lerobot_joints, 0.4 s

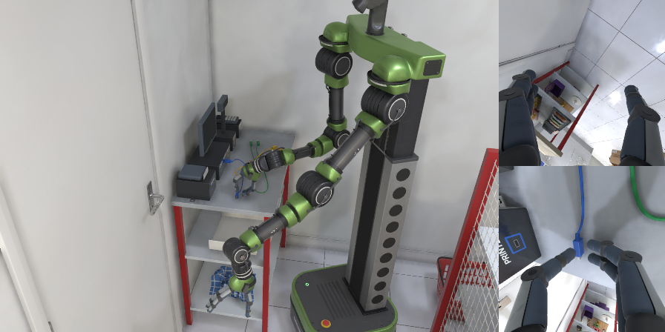R joints -16 -15 107 -49 -45 -123, 498 -195 897, 38 -14 -91, -86 32 -41, 16, tips 0 -17 145, 12 16 147, -12 16 146. L joints 18 42 31 -12 -84 -12, 688 443 854, 45 16 -88, -89 4 -45, 126, tips 0 75 145, 12 -74 147, -12 -74 147. Torso joints 727. Base. Camera 883 1519 2116, -20 -83 -53, -97 24 0
{"right_j1.pos": -16.3, "right_j2.pos": -15.3, "right_j3.pos": 107.4, "right_j4.pos": -49.2, "right_j5.pos": -45.1, "right_j6.pos": -122.5, "right_grip.pos": 13, "right_thumb_x.pos": 0.0, "right_thumb_y.pos": -17.3, "right_thumb_z.pos": 145.2, "right_index_x.pos": 11.5, "right_index_y.pos": 16.1, "right_index_z.pos": 146.8, "right_middle_x.pos": -11.5, "right_middle_y.pos": 15.9, "right_middle_z.pos": 146.3, "left_j1.pos": 17.8, "left_j2.pos": 42.2, "left_j3.pos": 31.2, "left_j4.pos": -12.4, "left_j5.pos": -83.7, "left_j6.pos": -12.0, "left_grip.pos": 100, "left_thumb_x.pos": 0.0, "left_thumb_y.pos": 75.2, "left_thumb_z.pos": 145.4, "left_index_x.pos": 11.5, "left_index_y.pos": -74.1, "left_index_z.pos": 146.5, "left_middle_x.pos": -11.5, "left_middle_y.pos": -74.1, "left_middle_z.pos": 146.5, "t1.pos": 727.2, "forward.pos": 0.0, "left.pos": 0.0, "turn_left.pos": 0.0}

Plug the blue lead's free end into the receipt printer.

{"right_j1.pos": -15.5, "right_j2.pos": -14.4, "right_j3.pos": 104.1, "right_j4.pos": -50.6, "right_j5.pos": -42.9, "right_j6.pos": -120.6, "right_grip.pos": 13, "right_thumb_x.pos": 0.0, "right_thumb_y.pos": -17.4, "right_thumb_z.pos": 145.1, "right_index_x.pos": 11.5, "right_index_y.pos": 15.9, "right_index_z.pos": 146.5, "right_middle_x.pos": -11.5, "right_middle_y.pos": 16.3, "right_middle_z.pos": 146.4, "left_j1.pos": 17.8, "left_j2.pos": 42.3, "left_j3.pos": 31.0, "left_j4.pos": -12.4, "left_j5.pos": -83.6, "left_j6.pos": -11.9, "left_grip.pos": 100, "left_thumb_x.pos": 0.0, "left_thumb_y.pos": 75.2, "left_thumb_z.pos": 145.4, "left_index_x.pos": 11.5, "left_index_y.pos": -74.1, "left_index_z.pos": 146.5, "left_middle_x.pos": -11.5, "left_middle_y.pos": -74.1, "left_middle_z.pos": 146.5, "t1.pos": 727.2, "forward.pos": 0.0, "left.pos": 0.0, "turn_left.pos": 0.0}
